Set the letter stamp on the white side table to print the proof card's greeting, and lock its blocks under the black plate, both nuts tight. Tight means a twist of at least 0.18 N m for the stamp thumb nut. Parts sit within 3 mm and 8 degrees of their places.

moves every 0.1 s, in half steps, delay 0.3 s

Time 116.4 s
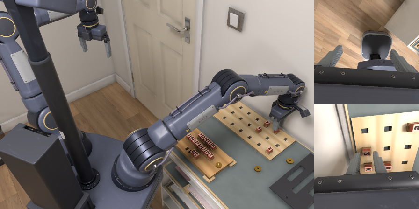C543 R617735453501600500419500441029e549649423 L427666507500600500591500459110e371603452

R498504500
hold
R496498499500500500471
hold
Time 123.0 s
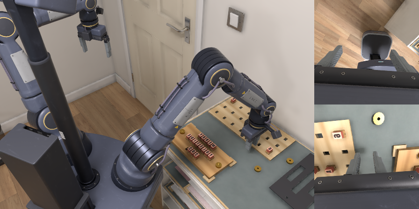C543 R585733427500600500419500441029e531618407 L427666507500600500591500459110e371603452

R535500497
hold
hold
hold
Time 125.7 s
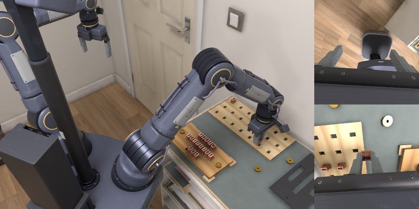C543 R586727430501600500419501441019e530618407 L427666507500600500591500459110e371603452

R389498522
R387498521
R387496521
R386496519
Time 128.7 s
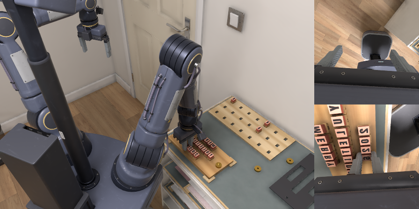C543 R519737432500600500419500442027e510605405 L426667507500600500591500459110e371603452

R498474500
R503452496500500500540
R523446488500500500540
R549456480500498500540
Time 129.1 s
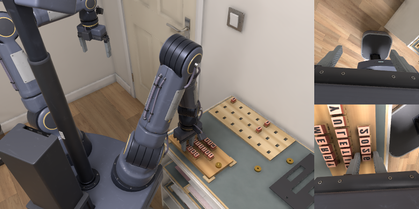C543 R519737432500600500419500442029e510605405 L427667507500600500591500459110e371603452

R576478471500486500540
R591494464500470500539
R598504461498458500500
R598506461498450498500
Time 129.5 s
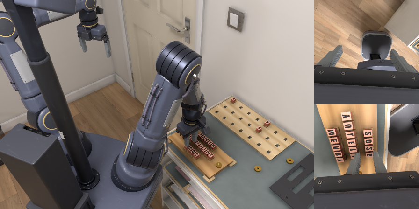C543 R523728430500600500419500441034e508603391 L426666507500600500591500459110e371603452

R600506462500448498500
R600506460500448498500
R603506458500446500500
R598506461500448500500
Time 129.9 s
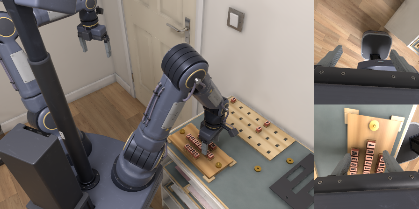C543 R543728423500600500438500422073e512605391 L427667507500600500591500459110e371603452

R600506462500448498500
R598504461500448498500
R598504461500446498500
R598506461500448498500
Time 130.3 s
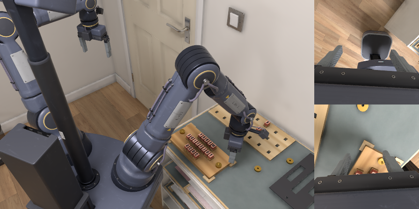C543 R562729416499600500466500406073e520609394 L427666507500600500591500459110e371603452

R598506461498450498500
R600504462498448500500
R598504463500448500500
R598506461500448498500
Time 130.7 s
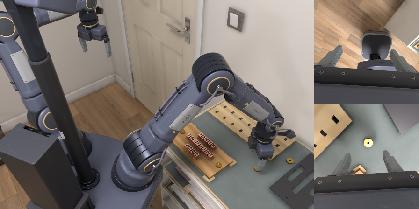C543 R585730408500600501507501400073e531616395 L427666507500600500591500459110e371603452

R596506461500450498500
R594504463500452498500
R578502469500470498500
R558502477
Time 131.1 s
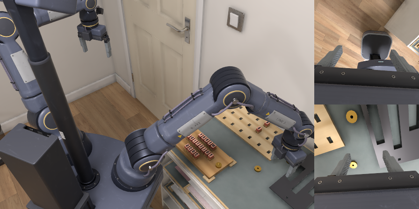C543 R606732400500600500542501409073e543627394 L427666507500600500591500459110e371603452

R529500490500498498500
R509498496
hold
R498496500
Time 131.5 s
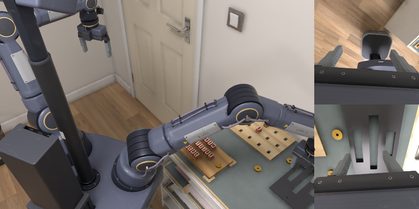C543 R623733394499600501562501421073e552640391 L427666507500600500591500459110e371603452

R500500498
R506516493500506500500
R509534488500508500500
R507542487500506500500
R504536493498504500460
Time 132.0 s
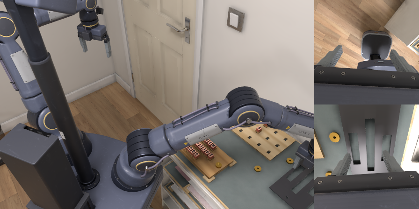C543 R624733394500600501562500421073e553641391 L427666507500600500591500459110e371603452

R498520498500502500460
R498504500500500498460
hold
R498496500500500500460
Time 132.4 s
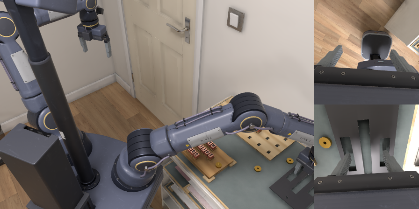C543 R626741392499600500558500419073e556647391 L427666507500600500591500459110e371603452

R498498500500500500490
R498494500500500500490
R498474500500500500490
R496450501
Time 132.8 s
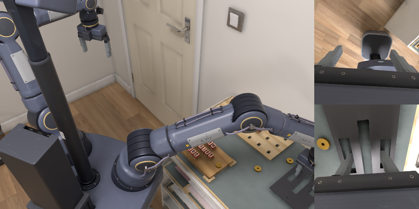C543 R626742392500600500558500419061e556647391 L427666507500600500591500459110e371603452

R482430506
R460424514 L500502498500498500463
R433446527 L516520493500490500500
R412478539500502500500 L538538486500482500500
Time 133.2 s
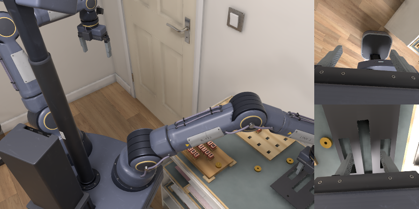C543 R626737392500600500558500419061e555645391 L427666507500600500591500459110e371603452

R401496544500520500500 L555554481500474500500
R401498542500542500500 L564560479500472498500
R401496542500558502500 L566564477500470498500
R401496542502562502500 L564564477500470498500
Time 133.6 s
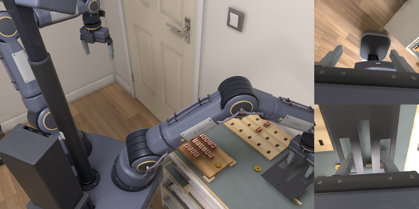C543 R614727397501600500558500418061e545630392 L431670506499600500594501465106e373603454

R401496542502564500500 L564562477500468498500
R401498542500564500500 L567564475500468498500
R401498544500564502500 L566564477500468498500
R403498543500564502500 L566564477500470500500
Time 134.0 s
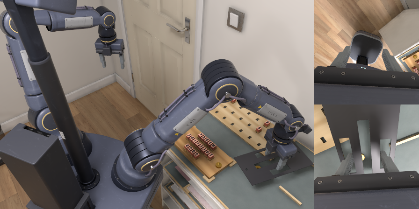C543 R594727406500600500525500403061e534619395 L444683502499600500599501486073e382604460

R401498542502564500500 L566562477500470500500
R402498541500564500500 L566562477500470498500
R403496541500564502500 L564562477500470498500
R403496543500564502500 L564562477500470498500
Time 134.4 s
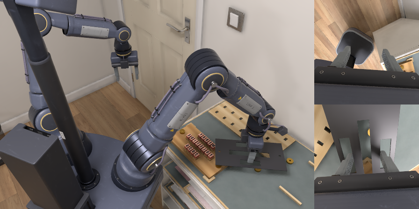C543 R574727415500600500480500402061e524611396 L458697497499600500600501508073e395606465

R403498543502564500500 L564562477500470498500
R403500543502560500500 L566562477500468498500
R408504540500538500500 L564562477500468498500
R414512537500516500500 L564562479502470498500
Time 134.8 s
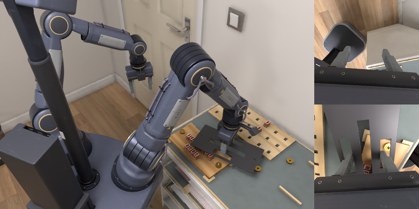C543 R554727424500600500439500421061e515606395 L473710493499600500595501530073e410611468

R442522524e500504527 L555554481502474498500
R469528512 L546544483500480500500
R491518502 L524522491500488500500
R496508499
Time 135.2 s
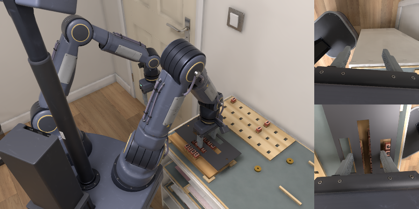C543 R536729432501600500419500441061e510604397 L486723488500600500586500550073e427618468

hold
hold
hold
hold
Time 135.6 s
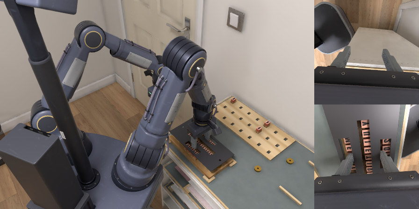C543 R532733434500600500419500442061e511605401 L493730486499600500581501559073e434622466

hold
L496496499
hold
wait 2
R498500498
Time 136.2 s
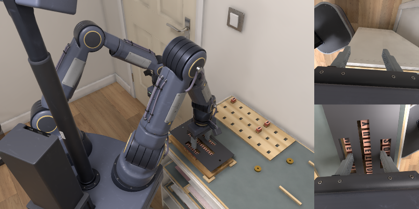C543 R532733433500600500419500442061e511605402 L493729486500600500581500559073e434622466

R499502496
R497504495
R498502500500502500514
R498500500500502500512
R498498500500500500500
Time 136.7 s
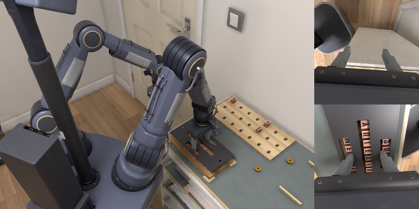C543 R532733433500600500419500442061e512606402 L492729486500600500581500559073e434622466

hold
hold
hold
R498496498
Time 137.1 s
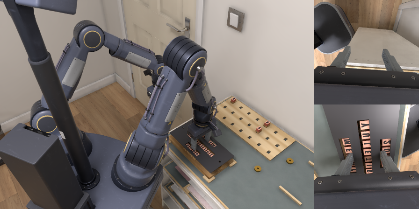C543 R532734433500600500418500442069e512606402 L492729486500600500581500559073e434622466

R506486489
R516476475 L501500496
R533480450 L512500480
R546492428 L526502463
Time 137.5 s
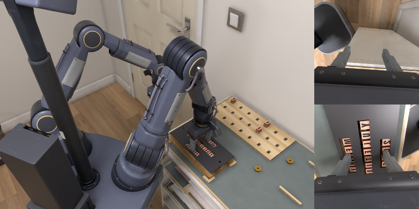C543 R532734433500600500419500442073e512606402 L492729486500600500581500559073e434622466

R554500417 L543502440
R556502418 L553506425
R556502418 L561506417
R553502423 L557510422498500498500
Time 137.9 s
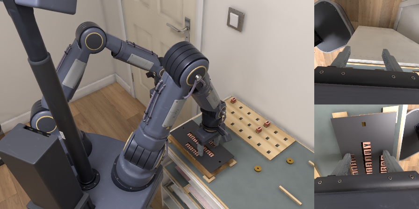C543 R540731422500600500419500442073e512605394 L496730481499600500581500559073e436623465

R536514446 L541518443
R519526469 L524528464
R501522494 L512520480
R492508507 L507508485
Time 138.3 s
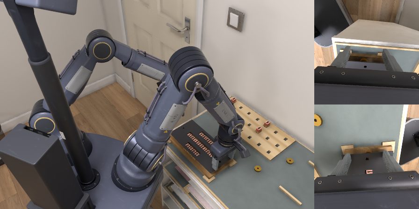C543 R552732406500600501418500442073e514606389 L509732465500600500581500559073e445626456

R490498510 L505498487
R492496509 L504498491
R495496505 L503496495
R493494503 L501494494
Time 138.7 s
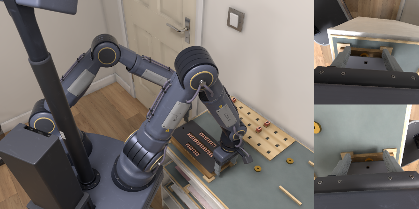C543 R552735405500600500419500442073e518607392 L512735461500600500581500559073e449629454

R493494503 L501494494
hold
hold
hold
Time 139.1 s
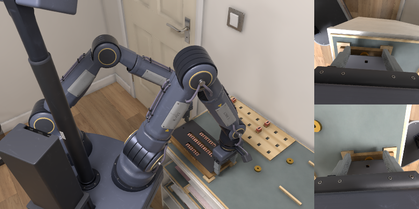C543 R552735405500600500419500442073e517607392 L512735461500600500581500558073e449629453

R489498502 L496496491
R487498501 L492496488
R489498502
R491500502 L500500492
R493502503 L502502492
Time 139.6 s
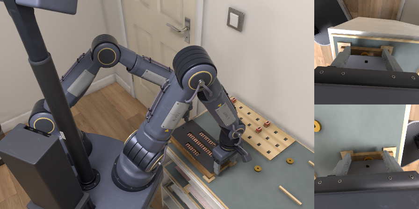C543 R552735405500600500419500442073e517607392 L511735461500600500581500558073e449629453

R493506503 L502506492
R493510505 L502510492
R493514505 L501512494
R493516505 L501514494
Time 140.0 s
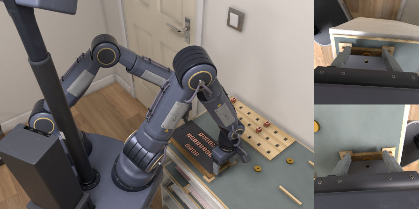C543 R552735405501600500419500442073e517607392 L511735460500600500581500558073e449629452

R493516503 L502514492e507510508
R493510503 L500510492e503508507
hold
hold
